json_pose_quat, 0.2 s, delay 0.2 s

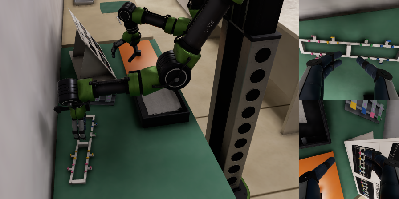R 343 -354 125, 45 -1 -89, 89 -3 45, 72, tips 0 -44 146, 12 45 147, -12 45 147. L 578 103 73, 1 7 -100, -22 -97 -7, 34, tips 0 27 146, 12 -25 147, -12 -25 147. Base. Camera 523 984 864, -19 -78 -60, -97 24 0
{"right": {"position": [0.343, -0.354, 0.125], "rotation": [0.165, 0.698, 0.677, 0.164], "gripper": 0.072, "thumb": [0.000, -0.044, 0.146], "index": [0.012, 0.045, 0.147], "middle": [-0.012, 0.045, 0.147]}, "left": {"position": [0.578, 0.103, 0.073], "rotation": [0.035, -0.993, 0.110, -0.001], "gripper": 0.034, "thumb": [0.000, 0.027, 0.146], "index": [0.012, -0.025, 0.147], "middle": [-0.012, -0.025, 0.147]}, "base": [0.000, 0.000, 0.000]}

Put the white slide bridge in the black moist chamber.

{"right": {"gripper": 0.085, "thumb": [0.000, -0.052, 0.146], "index": [0.012, 0.050, 0.147], "middle": [-0.012, 0.051, 0.147]}, "left": {"position": [0.585, 0.110, 0.072], "rotation": [0.030, -0.995, 0.093, -0.004], "index": [0.012, -0.025, 0.146]}}
